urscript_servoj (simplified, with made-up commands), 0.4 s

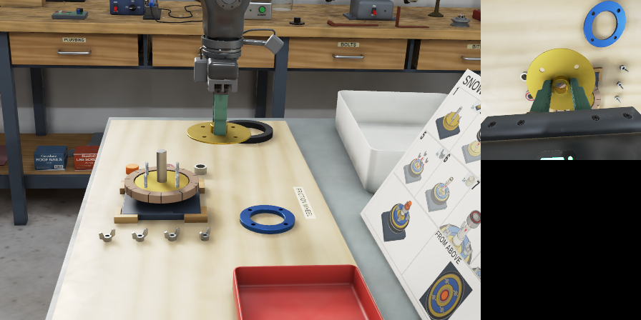R joints -10 40 68 0 73 9, 627 36 145, -1 0 -100, 2 -100 0, 29. Torso joints 436. Base. Camera 581 -1016 500, 7 93 -37, 100 -7 4
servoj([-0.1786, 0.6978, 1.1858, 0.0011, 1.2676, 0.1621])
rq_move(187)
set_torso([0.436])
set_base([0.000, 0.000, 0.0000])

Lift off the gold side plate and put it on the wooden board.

servoj([-0.2018, 0.8972, 0.9300, 0.0020, 1.3170, 0.1845])
rq_move(255)
set_base([0.000, 0.000, -0.0002])
